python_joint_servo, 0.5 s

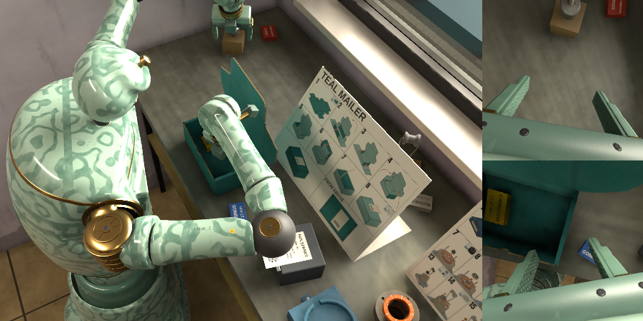R joints 110 20 -79 122 129 -112 99, 393 -11 148, 16 14 -98, 64 -77 0, 72. L joints 138 65 -114 104 133 -126 150, 499 430 184, 10 30 -95, 95 -31 0, 92. Torso joints 236. Base. Camera 233 -734 1116, 15 59 -80, 97 -24 0
right.servo_j([1.913, 0.358, -1.377, 2.136, 2.244, -1.958, 1.732])
right.gripper.move(0.072)
left.servo_j([2.413, 1.138, -1.981, 1.810, 2.317, -2.199, 2.623])
left.gripper.move(0.092)
torso.move(0.236)
base.move(0.000, 0.000, 0.000)

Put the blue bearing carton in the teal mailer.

right.servo_j([1.914, 0.357, -1.378, 2.136, 2.244, -1.958, 1.733])
left.servo_j([2.413, 1.140, -1.980, 1.812, 2.316, -2.199, 2.623])
base.move(0.023, 0.034, -0.222)
